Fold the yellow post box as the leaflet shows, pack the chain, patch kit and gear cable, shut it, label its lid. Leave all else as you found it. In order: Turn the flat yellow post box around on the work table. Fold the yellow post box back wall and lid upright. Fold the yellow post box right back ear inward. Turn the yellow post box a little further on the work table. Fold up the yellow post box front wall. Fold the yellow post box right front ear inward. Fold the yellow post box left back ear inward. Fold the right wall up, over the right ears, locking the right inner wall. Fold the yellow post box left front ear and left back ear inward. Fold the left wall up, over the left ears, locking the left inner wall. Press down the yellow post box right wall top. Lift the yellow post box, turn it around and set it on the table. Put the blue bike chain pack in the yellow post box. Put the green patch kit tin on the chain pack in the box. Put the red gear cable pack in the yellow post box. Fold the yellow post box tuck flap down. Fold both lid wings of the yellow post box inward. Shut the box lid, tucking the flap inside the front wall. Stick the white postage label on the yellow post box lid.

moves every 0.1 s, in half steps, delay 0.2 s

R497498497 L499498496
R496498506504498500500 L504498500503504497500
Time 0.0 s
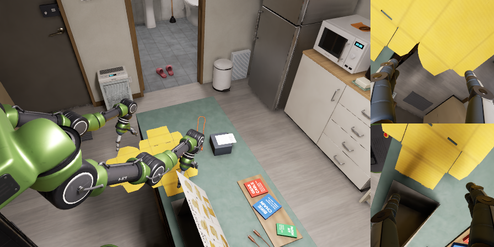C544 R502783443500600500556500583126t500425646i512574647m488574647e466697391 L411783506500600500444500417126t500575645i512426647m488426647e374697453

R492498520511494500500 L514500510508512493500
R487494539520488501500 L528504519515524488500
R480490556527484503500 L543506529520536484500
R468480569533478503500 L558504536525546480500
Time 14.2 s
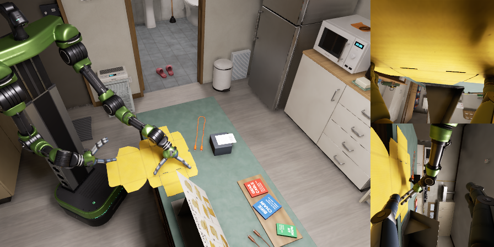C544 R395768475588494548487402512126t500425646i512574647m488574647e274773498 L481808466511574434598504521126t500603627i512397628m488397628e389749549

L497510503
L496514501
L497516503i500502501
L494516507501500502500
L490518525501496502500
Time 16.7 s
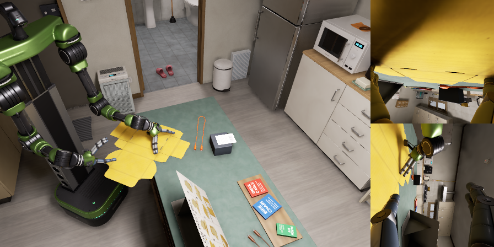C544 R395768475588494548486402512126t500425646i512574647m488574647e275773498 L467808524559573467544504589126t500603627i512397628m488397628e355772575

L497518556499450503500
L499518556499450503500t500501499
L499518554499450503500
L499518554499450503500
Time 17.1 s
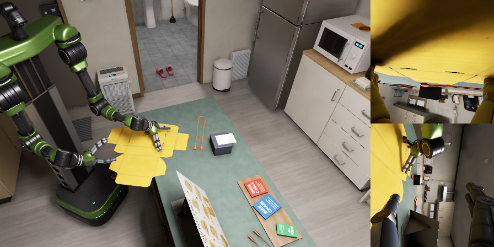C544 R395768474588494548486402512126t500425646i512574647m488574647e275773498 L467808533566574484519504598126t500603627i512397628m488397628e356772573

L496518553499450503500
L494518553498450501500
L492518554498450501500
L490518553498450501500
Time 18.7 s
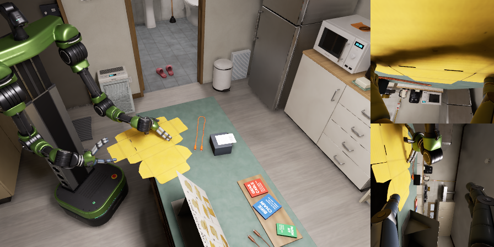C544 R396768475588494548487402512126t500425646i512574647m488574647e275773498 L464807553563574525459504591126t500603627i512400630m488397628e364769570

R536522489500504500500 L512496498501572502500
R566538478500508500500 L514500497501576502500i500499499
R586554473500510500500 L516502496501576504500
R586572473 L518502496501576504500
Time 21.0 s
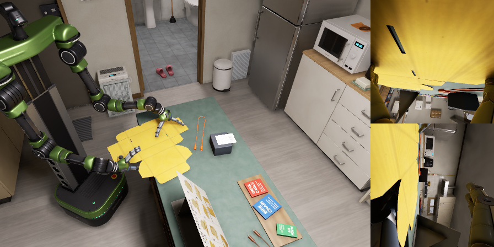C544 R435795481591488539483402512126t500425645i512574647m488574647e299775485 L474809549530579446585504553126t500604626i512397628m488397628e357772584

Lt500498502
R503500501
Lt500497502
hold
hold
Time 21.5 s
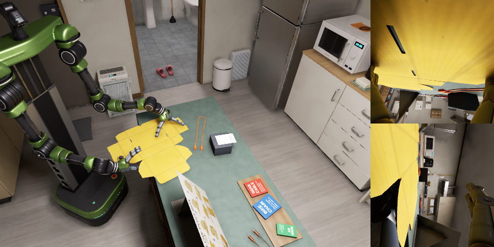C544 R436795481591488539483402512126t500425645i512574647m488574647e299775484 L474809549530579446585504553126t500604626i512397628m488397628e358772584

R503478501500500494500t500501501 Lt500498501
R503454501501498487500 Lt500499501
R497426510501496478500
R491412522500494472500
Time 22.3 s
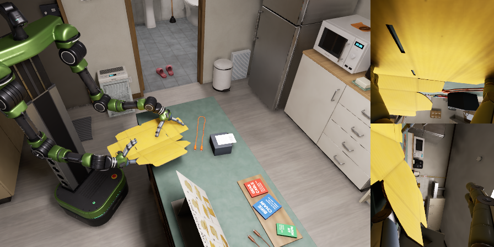C544 R432777486586473544465407512126t500423645i512574647m488574647e295775486 L474809549530579446585504553126t500604626i512397628m488397628e358772584

R449456587469484479500 L493524498
R450470589463484482500t500503502
R451484586461486480500t500503502 Li500503502
R452496584461490480500
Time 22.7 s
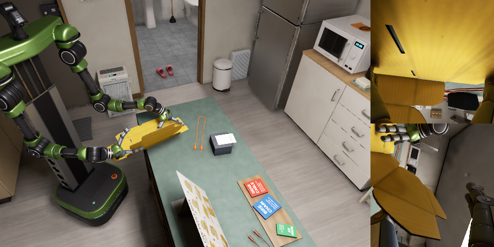C544 R423768502577473558451417526126t500425645i512574647m488574647e287775487 L474809549530579446585504553126t500604626i512397628m488397628e357772584

R453508579460492478500
R453514579460494478500 Lt500497502i500503502
R454526577460496478500
R455534574462498478500
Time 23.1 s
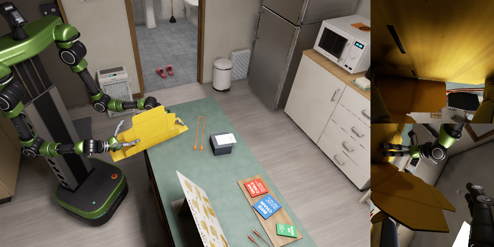C544 R415769514572478566441430541126t500426646i512574647m488574647e279774487 L474809549530579446585504553126t500604626i512398628m488397628e358772584

R461538568465498479500 Lt500498502
R466536559470498481500t500501501
R478524538481498488500
R489512521t500501500
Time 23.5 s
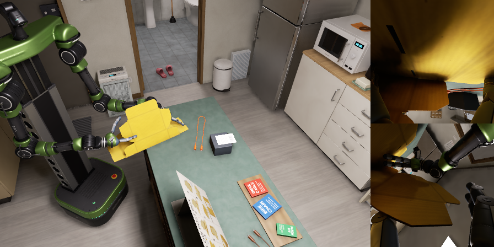C544 R408775526569484571433448553126t500426646i512574647m488574647e273773484 L474809549530579446585504553126t500604626i512398628m488397628e358772584

Lt500496503
hold
Lt500496503
hold
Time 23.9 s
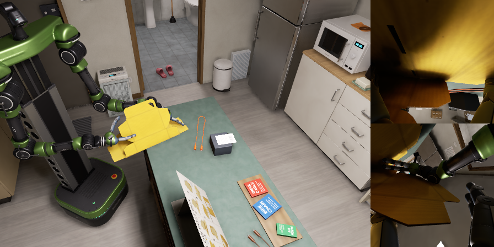C544 R407776529568485572431453555126t500425645i512574647m488574647e272773483 L474809549530579446585504553126t500603627i512398629m488397628e358772584

R507498491507502506500 Li500502502
R517488472515504512500
R528480454524506519500
R535472440532506522500
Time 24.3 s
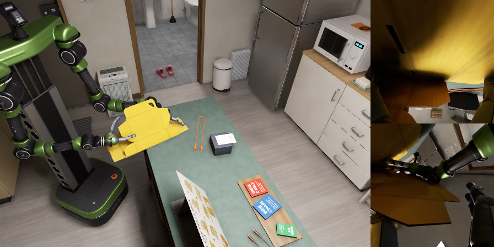C544 R407776527569485571433450554126t500426646i512574647m488574647e272773484 L474809549530579446585503553126t500602627i512397628m488397628e357772584

R539476432536506527500 Li500504503
R538486430536506529500t500499500
R536498431535508532500
R535508434533508532500 Li500504503
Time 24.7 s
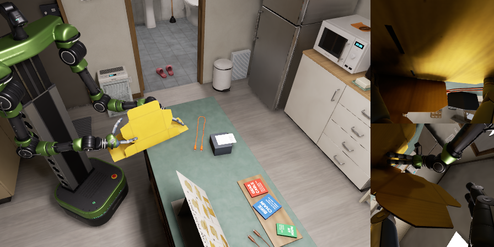C544 R414772516574482565443431545126t500426646i512574647m488574647e277774486 L474809549531579446585503553126t500602627i512397628m488397628e357772584

R530518436531510533500 Lt500498501
R521526441530510534500
R510534447528510536500 Lt500499501i500504503
R504538452525508540500 Li500505503
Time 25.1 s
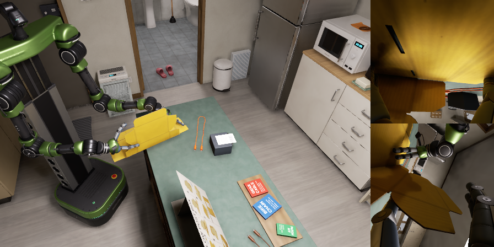C544 R419774505580485558461414532126t500425646i512574647m488574647e282775488 L474809549531579446585503553126t500602627i512397628m488397628e357772584

R495540457522508541500
R488538466518508542500t500499500 Li500504503
R479526484515508539500
R471504508510506533500
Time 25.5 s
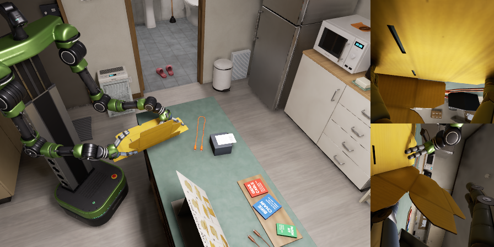C544 R418781497585497553484404521126t500425646i512574647m488574647e284775488 L474809549530579446585504552126t500604626i512398629m488397628e358772584

R473486536506504523500
R481472558t500501500 Lt500497503
R497472572
R513478576 Lt500496503
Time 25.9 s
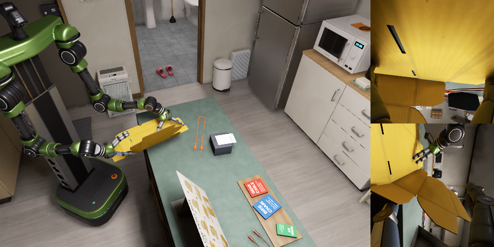C544 R414781500586508550500401516126t500424645i512574647m488574647e282775488 L474809549530579446585504552126t500604626i512398629m488397628e358772584

R531490574t500502500 Lt500495504
R548502566
R560512553 Li500503502
R571520536
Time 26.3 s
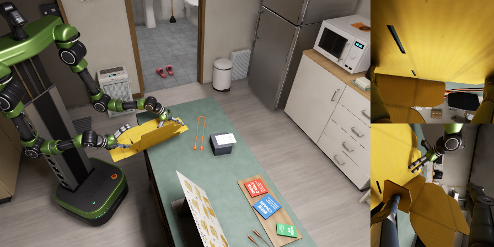C544 R418778513586508550500401516126t500425645i512574647m488574647e286775487 L474809549530579446585504553126t500603626i512398629m488397628e358772584

R573526518
R569530502
R543524489
R506514481
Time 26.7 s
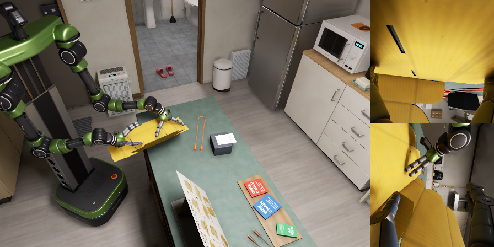C544 R430782517586508550500401516126t500426645i512574647m488574647e297775487 L474809549530579446585504553126t500603627i512398628m488397628e358772584

R465502475
R437496468
R420492461t500499500
R415492459
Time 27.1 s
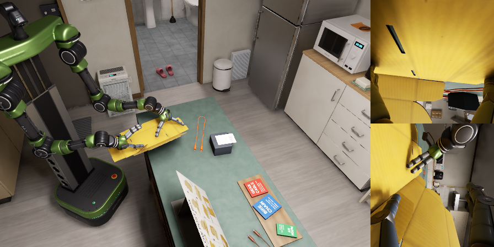C544 R425783512586508550500401516126t500426645i512574647m488574647e294775487 L474809549530579446585504553126t500603627i512398628m488397628e357772584

R420492463
R433494469
R454494479500500500500
R474496488
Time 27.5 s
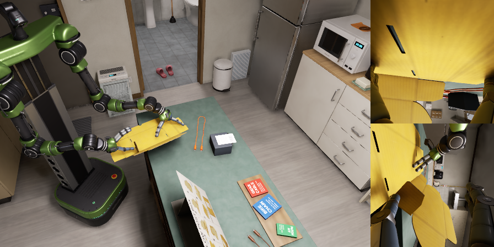C544 R413782507586508550500401516126t500425645i512574647m488574647e280774487 L474809549530579446585504553126t500603627i512398628m488397628e358772584

hold
hold
hold
hold
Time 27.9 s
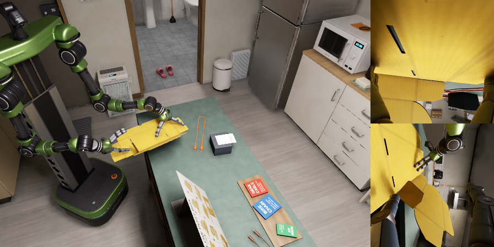C544 R409781505586508550500401516126t500425645i512574647m488574647e277774488 L474809549530579446585504553126t500603627i512398628m488397628e358772584

hold
R502502499
R502504499 Lt500496503
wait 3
R495504481500494500500t500505500i500496500m500496500
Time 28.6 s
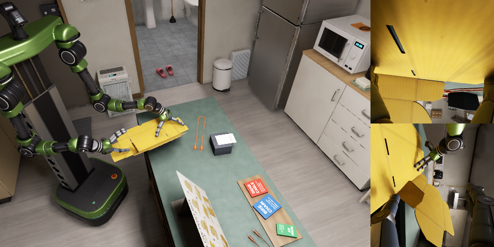C544 R410782505586508550500401516126t500425645i512574647m488574647e277774488 L474809549530579446585504553126t500603627i512398628m488397628e358772584

R486506456501490502500t500512500i500488500m500488500 L493524498500500504500
R477510425503482501500t500512500 L488524507500490504500
R469512405503476501500t500511500i500489500m500489500 L478524516500480504500
R464514392502472499500t500511500i500489500m500489500 L469526526500468504500t500498502
R462512386502472499500t500511500i500489500m500489500 L463526533500458504500
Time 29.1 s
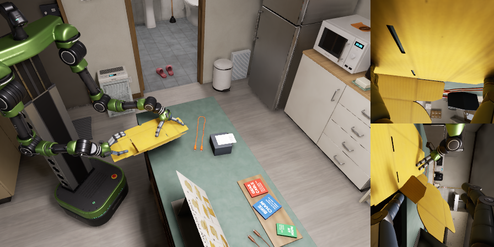C544 R407783497582509556500401515108t500437646i512562647m488562647e279774490 L474808549532579447584503555126t500602628i512398628m488397628e356773584

R460512385504472499500t500511500i500489500m500489500 L461526538500452504500i500502502
R459512383504470500500t500511500i500489500m500489500 L459526539499450503500i500501501
R459514383503470501500t500511500i500489500m500489500 L457524539499452503500i500501501
R461514382503470501500t500511500i500489500m500489500 L456524537499450503500
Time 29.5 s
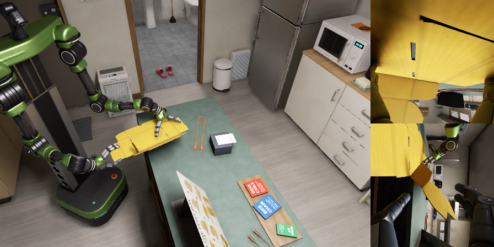C544 R400785477572507569497401513082t500450646i512549647m488549647e290775488 L470809554542579454570504571126t500603627i512398629m488397628e349774585

R462514384503470501500t500503500i500498500m500498500 L456524536500448504500
R463514383503470501500t500513498i500490499m500490499 L453524534498448505500t500498501
R462514384503470501500t500502499i500498499m500498499 L450524533498448505500
R462514384502470499500t500513498i500489499m500489499 L446524533497448503500t500498502
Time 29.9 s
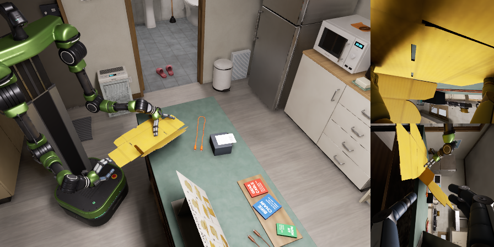C544 R393788457558505581495401510062t500460646i512540647m488540647e302774475 L464809560553578467550504587126t500603627i512397628m488397628e343775586

R460512387498476494500t500498501i500500501m500500501 L443524530497448503500
R462512392496482489500i500501500m500501500 L444524527497448503500
R467510410495488487500i500503500m500503500 L443524523497448503500i500504503
R474508431496490489500 L442522521497448503500
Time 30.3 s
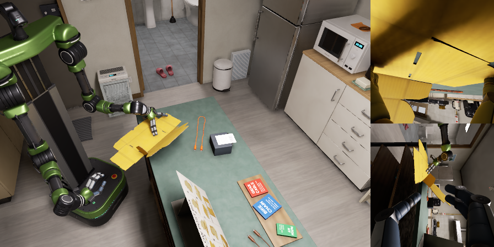C544 R386791437545504589491401508048t500468645i512533647m488533647e311768458 L456809564559578482525504597126t500603627i512397628m488397628e338775587

R485504459 L439522518497448503500i500504503
L437522515498448501500
L436522511498448501500t500496503
L437522508498448501500i500504503
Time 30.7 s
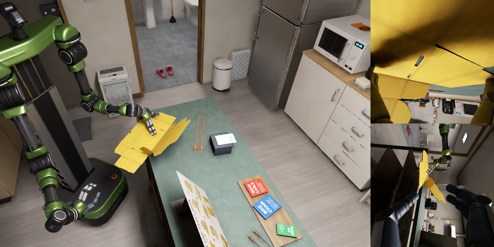C544 R381792425540502592485402509054t500464646i512535646m488535646e313765450 L448809567562579497499504600126t500605625i512397628m488397628e336775588

L441522507498452501500
L449522506496458501500t500497503i500505504
L462522508496470501500
Li500506505
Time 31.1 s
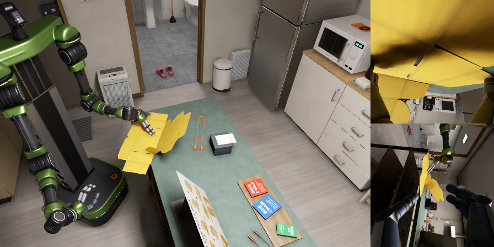C544 R381792425540503592485402510054t500464646i512535646m488535646e313765450 L437809568560578515472504596126t500603627i512396627m488397628e336775588

hold
Lt500496503i500507505
hold
Lt500496503
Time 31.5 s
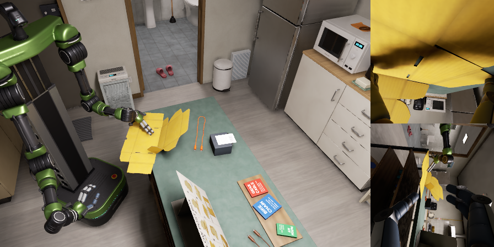C544 R381792425540503592485402510054t500464646i512535646m488535646e313765450 L435809568559579518467504594126t500603627i512396627m488397628e336775588

Lt500496503i500507506
Li500508506
R500496504
L493522505
Li500509507
Li500510507
Lt500498502
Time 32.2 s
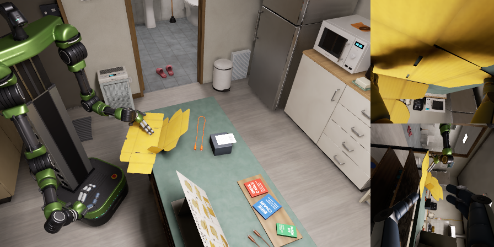C544 R381792425540503592485402510054t500464646i512535646m488535646e313765450 L435809568559579518467503594126t500602627i512396627m488397628e336775587

hold
Li500510507
Li500510507
L494522507 B500499501
L495522504t500495504 B500499503
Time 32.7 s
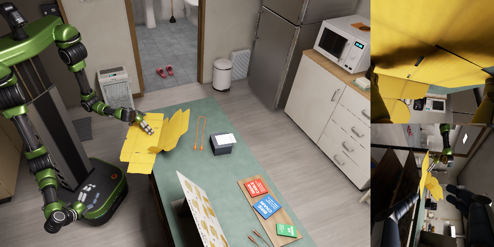C544 R381792425540503592485402510054t500464646i512535646m488535646e313765450 L435809568559579517467504594126t500604626i512398628m488397628e336775588

L496522501 B499498505
L497522499497494499500 B499498506
L499522496 B499498507
L500522496497496499500t500496503 B499497508
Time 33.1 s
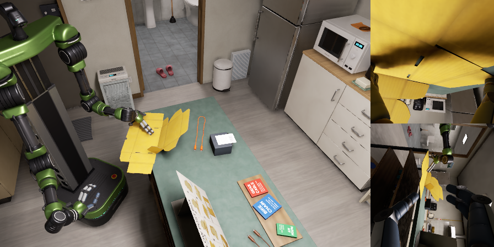C544 R382792425539503592485402509054t500464646i512535646m488535646e313765450 L435809568559579518467504594126t500603626i512397628m488397628e336775587

L502522493497496499500 B499496509
L501522491497496499500 B499496511
L504522488497498499500 B499496512
L505524485497498499500 B499495513
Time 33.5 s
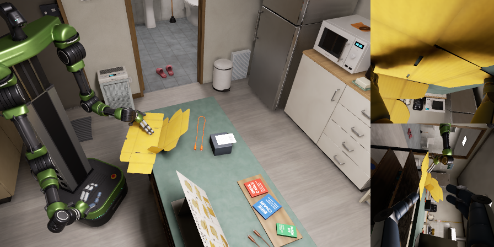C544 R384792427537503593484402509054t500464646i512535646m488535646e315765449 L435809568559579518466504594126t500602627i512397628m488397628e335775586

L507524485497500499500 B499495514
L506524483497500499500 B498494516
L508524480496500500500t500498502i500511507 B498494517
L509524479496500500500 B498493518
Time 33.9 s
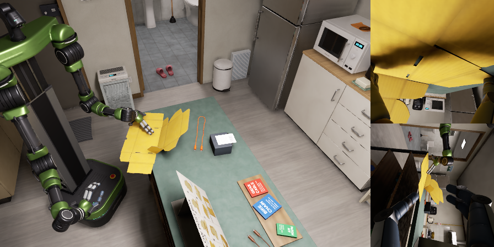C544 R387792429533503594484402508054t500464646i512535646m488535646e317765448 L435809568559579518466504594126t500602627i512397628m488397628e334775585

L509524478497502499500 B498493519
L511524477497502499500 B498493520
L511524477497502499500 B498493521
L513524476498502501500i500509506 B498492521
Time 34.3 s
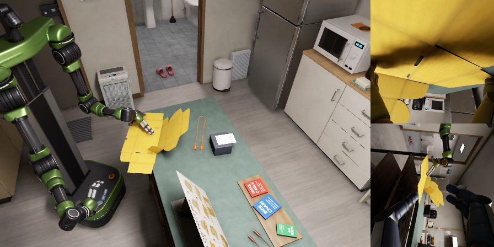C544 R392792432527503596484402507054t500464646i512535646m488535646e321765447 L435809568559579518466504594126t500604626i512399629m488397628e333775583

L514524476498504501500 B498492522
L514524474497504499500i500508506 B498492523
L515524471499504498500t500496503 B497491524
L515524471497506499500 B497491524
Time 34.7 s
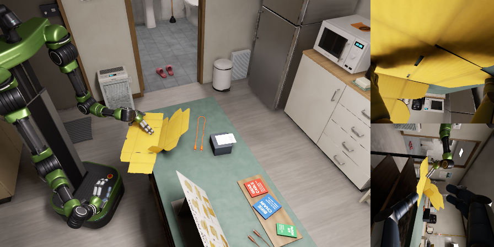C544 R396792435522503598483402506054t500464646i512535646m488535646e325765446 L435809568558579518465504594126t500604626i512398629m488397628e332774580

L515522471497506499500 B498491524
L516524468496506500500 B498491524
L518524468496506500500 B497491525
L517524466496508500500t500499501 B497491525
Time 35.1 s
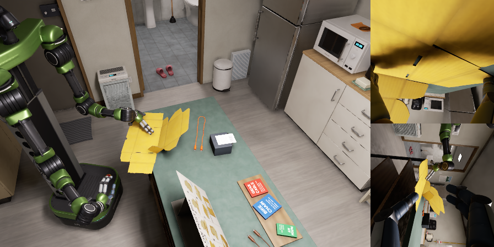C544 R401792439515503599483402505054t500464646i512535646m488535646e330765446 L435809569558579519465503593126t500601628i512397628m488397628e330773577

L515524467496508500500 B498490525
L515524467497506499500 B498490525
L517524466497506499500t500499501i500511508 B497491526
L515524467497506499500t500499501 B497491526
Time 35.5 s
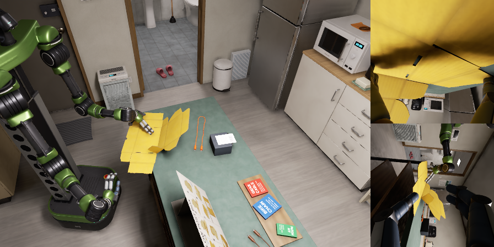C544 R407792445506503600482402504054t500464646i512535646m488535646e334765445 L435809569558579519464503593126t500602627i512397628m488397628e329773574

L514524469497506499500 B498491525
L516524468497506499500t500499501 B498491525
L516524468497508499500 B497491525
L516524468497508499500t500499501 B497491524
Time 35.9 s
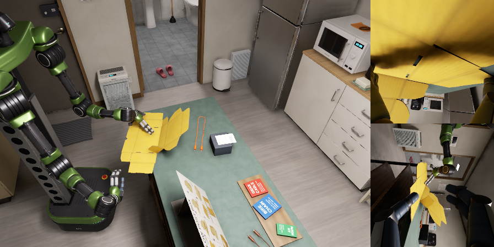C544 R411792450500503600482402503054t500464646i512535646m488535646e339765445 L435809569558579519464504593126t500603627i512397628m488397628e328772572

L515524471497506499500 B498491523
L515524471497506499500 B498491523
L513524472498506501500 B498492523
L513524472498506501500 B498492522
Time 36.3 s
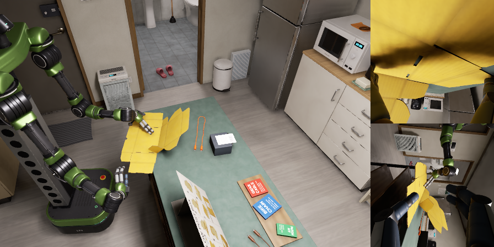C544 R415792455493503600482402501054t500464646i512535646m488535646e344765445 L435809569559579519464504593126t500603626i512398628m488397628e326771569

L512524474497506499500 B498492521
L513524476497504499500 B498493520
L511524477497504499500 B498493519
L509524479498504501500 B498493518
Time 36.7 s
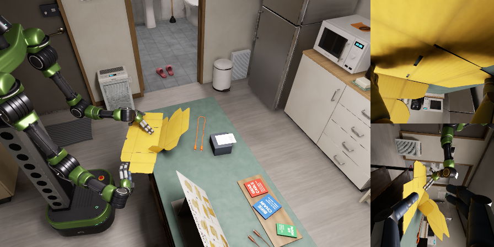C544 R419792460486503599482402500054t500464646i512535646m488535646e348765446 L435809569559579519464504593126t500603626i512398629m488397628e325770566

L509524479497504499500 B498493518
L508524480497504499500 B498494517
L506524483497502499500 B498495515
L505524485498502501500 B499495513
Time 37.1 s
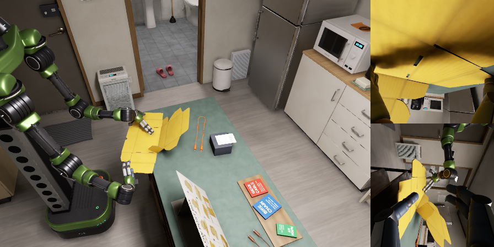C544 R421792465481503598482402499054t500464646i512535646m488535646e351765447 L435809569559579519464504593126t500603626i512398629m488397628e325769564

L504524488t500498502 B499495513
L503524490498500501500 B499496512
L503524490497500499500 B499497510
L500524494497500499500 B499497509
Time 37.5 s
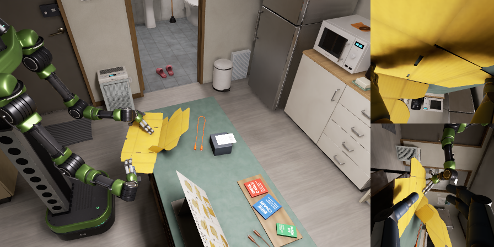C544 R423792468477503597482402499054t500464646i512535646m488535646e353765447 L435809569558579519464504593126t500603626i512398629m488397628e325768563

L500524496 B499497508
L499524498498498501500t500497502 B499497506
L496524501 B500498504
L494524502497498499500 B500499503
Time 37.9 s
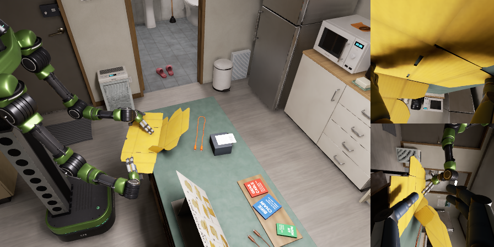C544 R424792471474503597482402498054t500464646i512535646m488535646e355765448 L435809569558579519464504593126t500604626i512398629m488397628e324767562

L494524502 B500500502
L495524504i500509507
hold
hold
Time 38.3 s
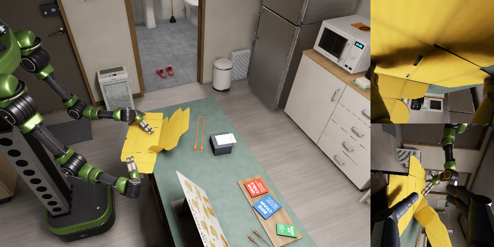C544 R424792471474503596482402498054t500464646i512535646m488535646e355765448 L435809569559579519464504593126t500602627i512398629m488397628e324767561

R476500505499510503500t500505500i500494500m500494500 L501500502500500500500t500499501
R449500506498522507500i500490500m500490500
R421500510499532509500t500505500i500495500m500495500
R406498511499538509500t500506500i500495500m500495500
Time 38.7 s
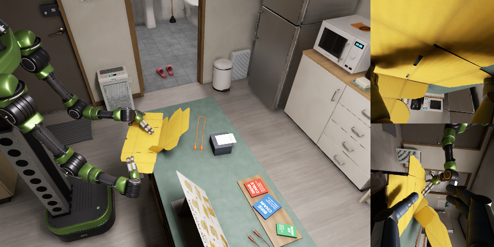C544 R421792472478503598484401500046t500467646i512531647m488531647e350768449 L435808569558579519465504593126t500603627i512398629m488397628e325767561

R399508514500538513500t500501500i500499500m500499500
R402526517501534519500t500508498i500494499m500494499
R423556522503522520500t500503500i500498500m500498500 Li500507505
R448578528506510517500t500508498i500495499m500495499 Li500506504
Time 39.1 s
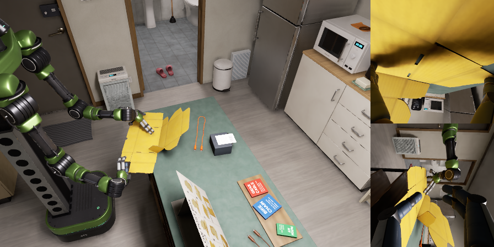C544 R408793473498503600490401503039t500471646i512527647m488527647e327774457 L435808569558579518465504593126t500603627i512400630m488397628e324767561

R477572549506502511500t500499501i500500501m500500501 Li500505504
R497548573 Li500504503
R510524592t500497501
R514512597501500502500i500501500m500501500 Li500503503
